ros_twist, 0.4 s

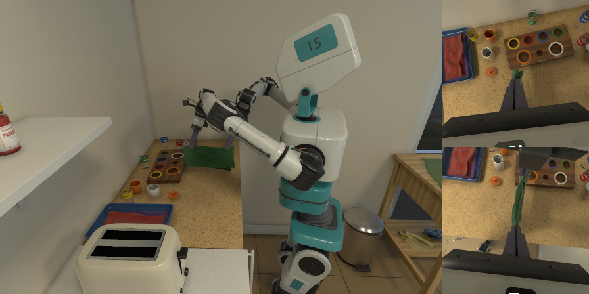R 406 -67 202, 33 9 -94, 27 -96 0, 2. L 575 -19 203, 33 10 -94, 28 -96 0, 2. Base. Camera 53 916 729, 33 -83 -45, -93 -36 -3

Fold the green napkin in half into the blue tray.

right_twist: {linear: {x: 0.001, y: 0.002, z: 0.000}, angular: {x: 0.00, y: 0.00, z: 0.00}}
right_gripper: {position: 0.000}
left_twist: {linear: {x: 0.000, y: 0.001, z: 0.000}, angular: {x: 0.00, y: 0.00, z: 0.00}}
left_gripper: {position: 0.000}
cmd_vel: {linear: {x: 0.000, y: 0.000}, angular: {z: 0.166}}
